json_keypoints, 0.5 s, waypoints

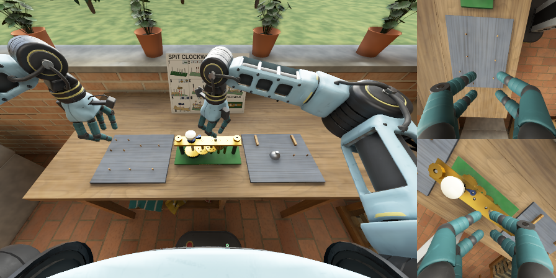R 460 -18 179, 1 0 -100, 64 -76 0, 12, tips 19 -16 130, 19 12 129, -19 14 129, -19 -13 129. L 422 334 211, 0 0 -100, -100 -5 0, 33, tips 19 24 131, 19 -25 131, -19 -24 131, -19 24 131. Base. Head 0 52. Camera 129 2 551, 61 0 -79, 0 -100 0
{"right": {"points": [458.9, -18.2, 298.8, 449.6, -5.6, 178.7, 470.2, -29.9, 178.8], "thumb": [18.7, -15.7, 129.7], "index": [18.6, 12.3, 129.3], "middle": [-18.6, 13.8, 128.9], "ring": [-18.6, -12.7, 129.1]}, "left": {"points": [422.2, 334.1, 331.1, 395.8, 332.9, 211.1, 448.5, 335.5, 211.1], "thumb": [18.9, 24.4, 131.2], "index": [18.6, -24.5, 130.9], "middle": [-18.6, -24.3, 131.0], "ring": [-18.6, 24.3, 131.4]}, "base": [0.0, 0.0, 0.000], "head": [0.001, 0.907]}

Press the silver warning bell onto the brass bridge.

{"right": {"points": [443.5, -221.6, 281.6, 432.9, -202.3, 161.7, 453.4, -240.4, 161.5], "thumb": [18.7, -20.0, 131.0], "index": [18.6, 19.9, 130.9], "middle": [-18.6, 20.5, 130.5], "ring": [-18.6, -20.0, 130.7]}, "left": {"points": [421.9, 333.9, 331.2, 395.3, 332.8, 211.3, 448.4, 335.4, 211.2], "index": [18.6, -24.4, 130.9], "middle": [-18.6, -24.1, 130.9], "ring": [-18.6, 24.4, 131.4]}}
